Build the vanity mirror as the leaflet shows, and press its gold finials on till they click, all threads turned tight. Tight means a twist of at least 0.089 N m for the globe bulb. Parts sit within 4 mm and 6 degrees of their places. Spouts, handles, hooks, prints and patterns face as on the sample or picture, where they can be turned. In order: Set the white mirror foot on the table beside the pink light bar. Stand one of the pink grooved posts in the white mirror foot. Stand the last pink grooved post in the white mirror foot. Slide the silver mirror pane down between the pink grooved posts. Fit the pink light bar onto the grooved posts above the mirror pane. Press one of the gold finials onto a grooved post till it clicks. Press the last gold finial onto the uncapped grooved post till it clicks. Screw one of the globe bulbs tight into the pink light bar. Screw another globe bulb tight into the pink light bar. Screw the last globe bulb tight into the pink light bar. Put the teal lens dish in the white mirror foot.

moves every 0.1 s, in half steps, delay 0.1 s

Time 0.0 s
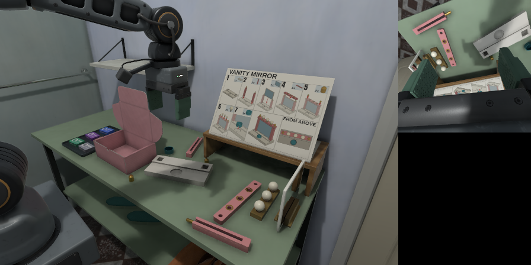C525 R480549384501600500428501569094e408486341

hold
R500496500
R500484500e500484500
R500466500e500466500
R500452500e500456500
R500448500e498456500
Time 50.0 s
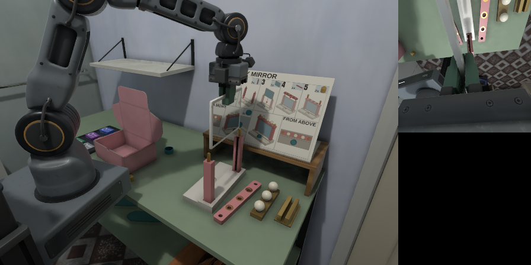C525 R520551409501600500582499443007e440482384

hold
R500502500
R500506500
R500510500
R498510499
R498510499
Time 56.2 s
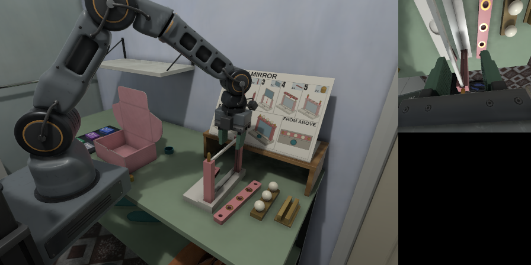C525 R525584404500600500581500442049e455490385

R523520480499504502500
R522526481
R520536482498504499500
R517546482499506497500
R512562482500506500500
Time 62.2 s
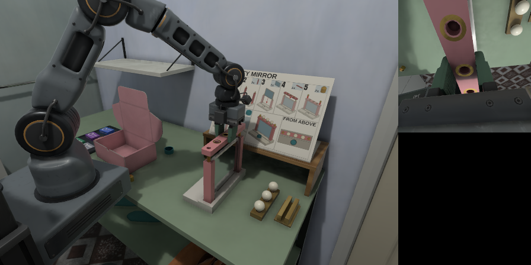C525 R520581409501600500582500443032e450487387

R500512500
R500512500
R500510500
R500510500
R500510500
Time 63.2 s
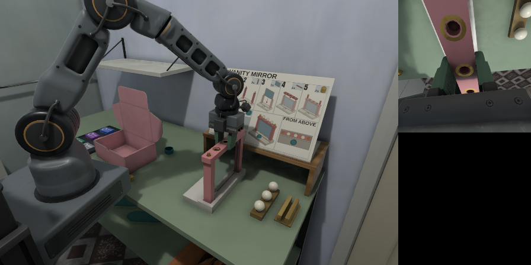C525 R520587409501600500582500443032e453489388

R500508500
hold
hold
R500504500
R500500500500500500513
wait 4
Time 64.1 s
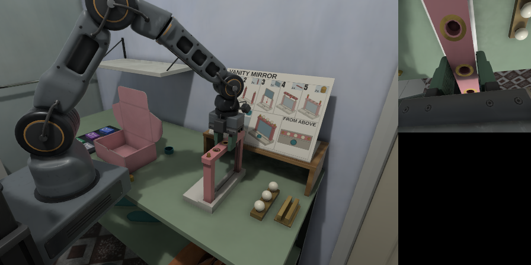C525 R520588409500600500582500443040e453489388

hold
R500496500
R500484500
R500470500
R496458499500498500500
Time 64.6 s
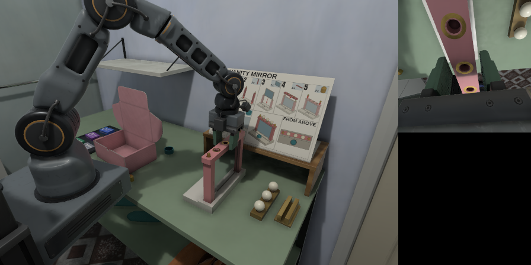C525 R520585409501600500582500443045e451488387

R491452503501494498490
R477464506505484496500
R460484509508470496500
R441506513513454495500
R424520519518442495500
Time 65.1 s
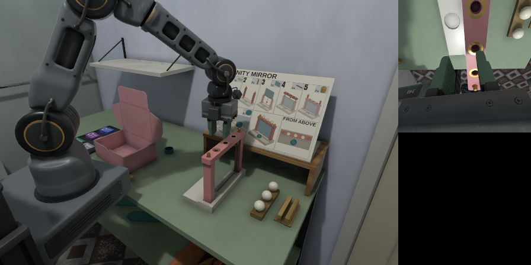C525 R512578411503600506592499462035e442483385

R412530520522436496500
R407538519524432497500
R407544519524430500500
R407544519522430503500
R404546517523428508500
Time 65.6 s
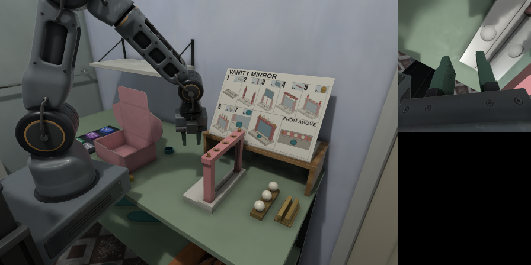C525 R490587416497597525599499515035e434480383

R397550517524424511500
R392552516524420514500
R392552516522420517500
R392552514518420520500
R390552513516420523500
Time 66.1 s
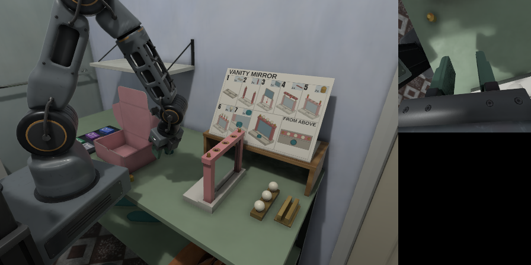C525 R460602420462588529560500580035e442484389

R390550510512420525500
R395548509509424526500
R411542507506432523500
R427536504501444520500
R450524502500462514500
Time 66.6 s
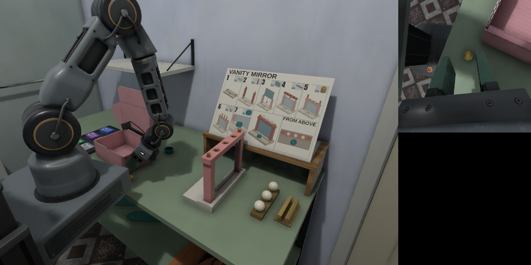C525 R436613423435576503504500600035e449493404

R468516500499476509500
R486508500501488503500
hold
hold
hold
R503508502
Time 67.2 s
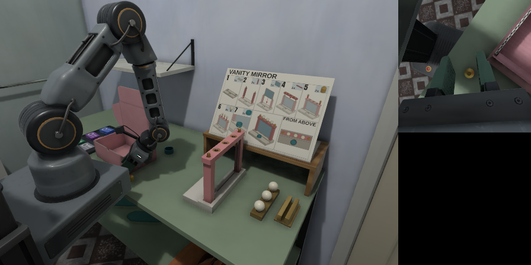C525 R430616423432573492489500599035e449498412

R506518502
R509528501
R507532500
R506534502
R504530501
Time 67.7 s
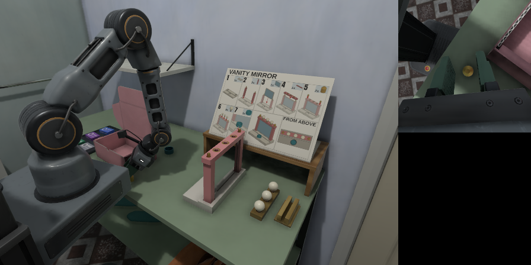C525 R431621423432573492489500599035e452502415

R502524501
R500520500500500500500
R500512500
hold
hold
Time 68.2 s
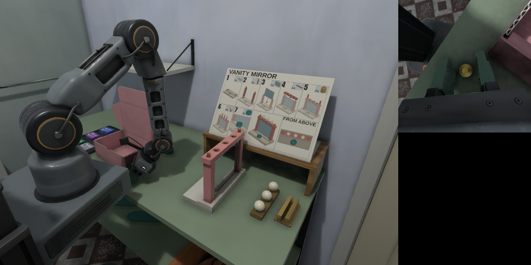C525 R432628423432573492489500599035e456507418

hold
R500500500500500500465
hold
hold
hold
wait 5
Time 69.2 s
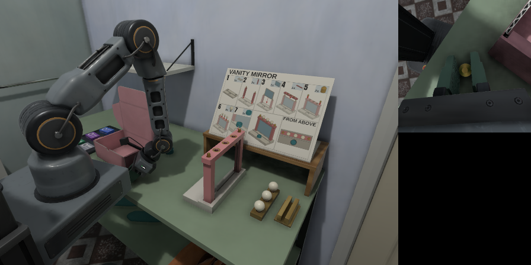C525 R432628423432573492489500599018e456507418

hold
R500492500
R501478498
R509462494
R522450489
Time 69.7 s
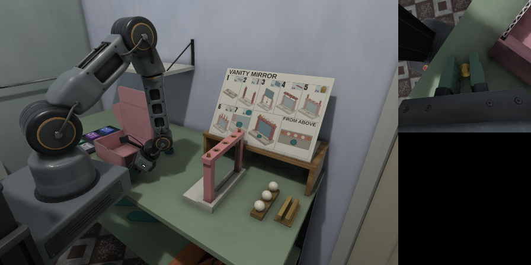C525 R433623423432573492489500599017e454504415

R535448485500494500500
R541456479500482500500
R552458473499474502500
R570452465499472502500
R585444456500470500500
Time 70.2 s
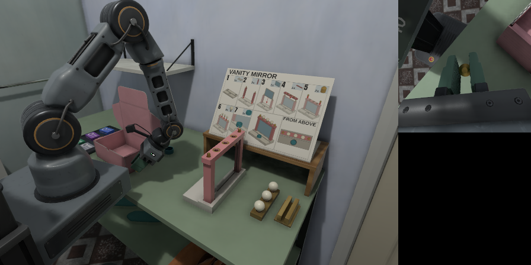C525 R446610416434572482473500596017e452496406

R593438452500466500500
R600434449498464499500
R602432449498464499500
R602430449499464502500
R602430449499464502500
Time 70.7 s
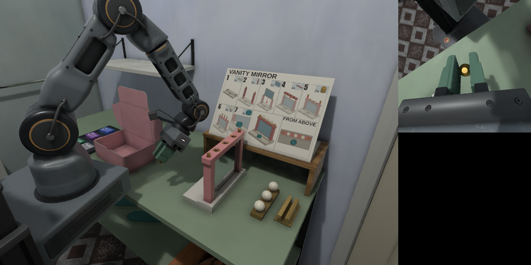C525 R469595404441573464448500586017e452492398

R602432449498464499500
R602432449498464499500
R596438454500468500500
R586446459500470500500
R567458468500476500500
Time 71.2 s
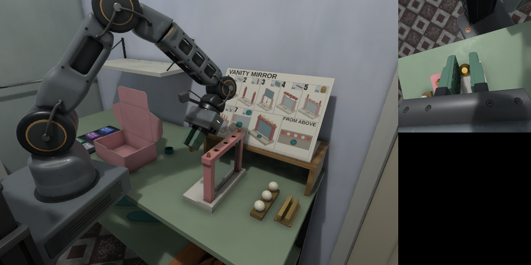C525 R496576390456573447424501565017e454491391

R549472478500480500500
R533492486500486500500
R518512491
R508518496
R503512499
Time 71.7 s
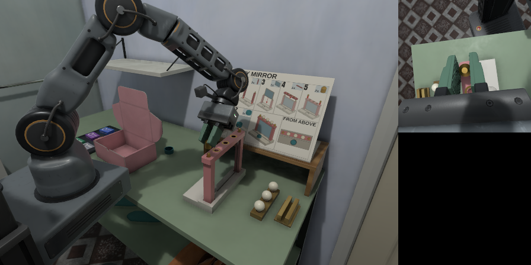C525 R504574386461572443418501557017e455492391

hold
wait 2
R500502500
R500506500
R500510500
R500512500
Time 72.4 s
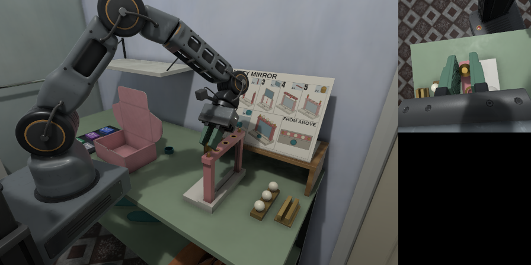C525 R504576386462573443418501557017e457493391

R500512500
R500512500
R500512500
R500512500
R500512500
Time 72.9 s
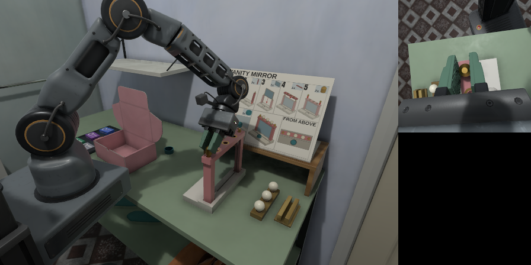C525 R504579386461573443418501557017e458494391

R500512500
R500512500
R500512500
R500516500
R500518500
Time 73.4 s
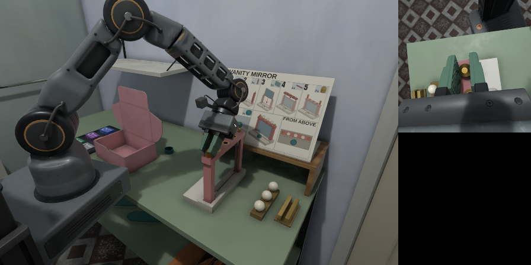C525 R505581387462572443418501557017e459495392

hold
hold
R498510499
R500502500500500500513
R500500500
hold
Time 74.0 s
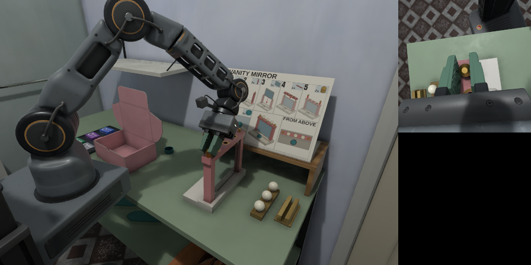C525 R505581387461572443418501557017e459495392

hold
hold
hold
R500498500
R500486500
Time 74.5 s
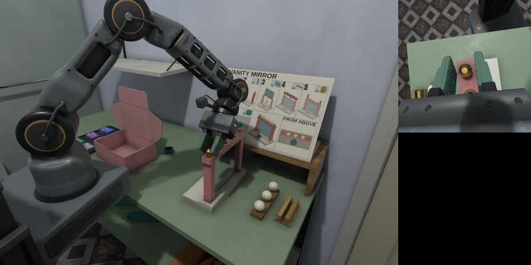C525 R505581387461572443418501557030e459495392

R500472500
R499460502
R498456506503500499504
R498470521509496494500
R497490537518494488500
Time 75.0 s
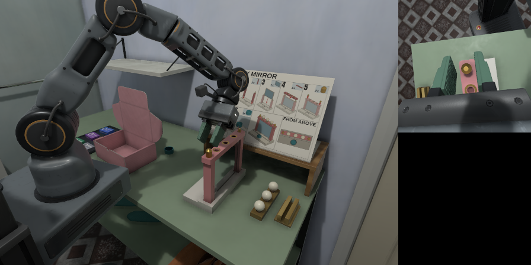C525 R504572388462573444418501557030e456492391

R494514556527490482500
R495532572536488479500
R495552589544486474500
R498568600552484473500
R500580604557482473500
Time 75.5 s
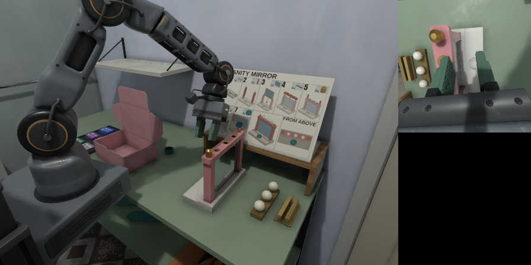C525 R503582409486595471411501546034e447487392

R504582602557484473500
R506584601557484476500
R506580598556484478500
R506568581548486482500
R504556565542490485500
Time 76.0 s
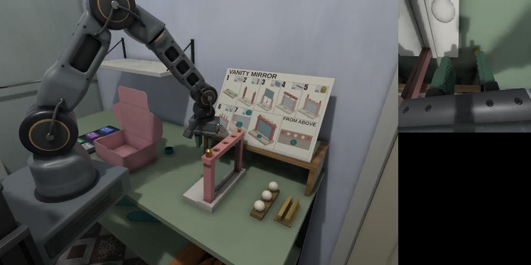C525 R504602434506598517406500533034e450491397

R505546554534492489500
R505542547530492491500
R504536541527492492500
R503532538524492492500
R504526534522494493500
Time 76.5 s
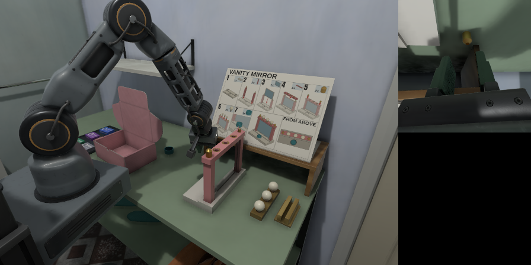C525 R505612446512590543403500526034e457497401

R503522528518496495500
R501518520514496497500
R502512516509498497500
hold
R501502503503500499500
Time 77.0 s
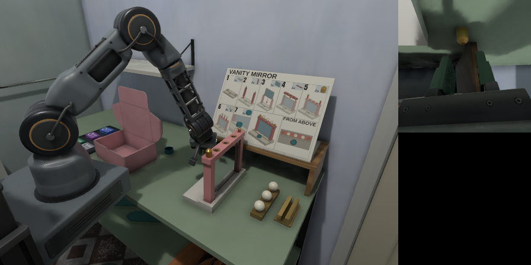C525 R506617451514584552403501524034e461502403

hold
hold
R501508503
R500520507
R502528508
